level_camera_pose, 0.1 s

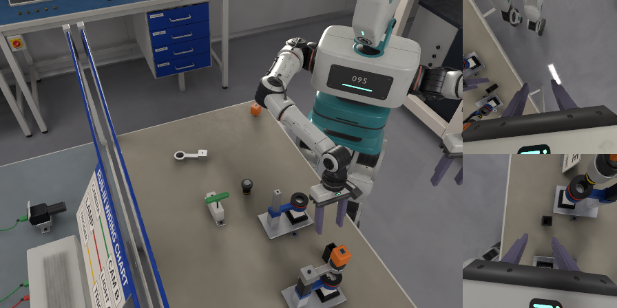R 315 1031 666, 8 98 -20, -93 0 -37, 64. L 622 846 701, 0 100 0, 100 0 7, 60. Base. Camera 1135, 1 73 69, 100 -1 0
R579758417508598480407500463064 L655711425500600500600500507060 B500500500

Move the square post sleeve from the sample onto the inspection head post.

R579758416508598480407500463064
